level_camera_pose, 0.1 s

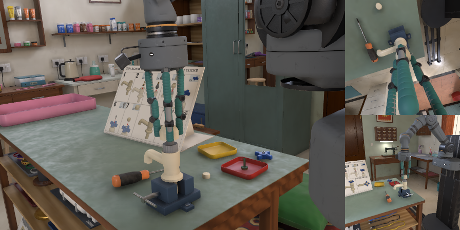R -19 195 651, 1 100 -1, 91 -1 -42, 40. Base. Camera 365, -1 24 97, 100 6 0
R495549413501600499591499458040 B500500500

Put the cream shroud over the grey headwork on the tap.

R495550413500600499590499457034
